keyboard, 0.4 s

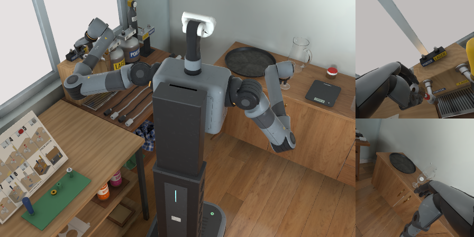R 509 1184 1491, 0 100 0, 32 0 95, 96, tips 17 -13 122, 29 106 123, 6 107 125, -18 107 121. L -485 1059 1609, -1 100 -2, 95 0 -31, 24, tips 17 -25 124, 25 -66 124, 6 -66 125, -14 -43 56. Base. Camera 1395, 0 68 73, 100 1 0

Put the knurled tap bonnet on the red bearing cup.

L> d1 f15 x15
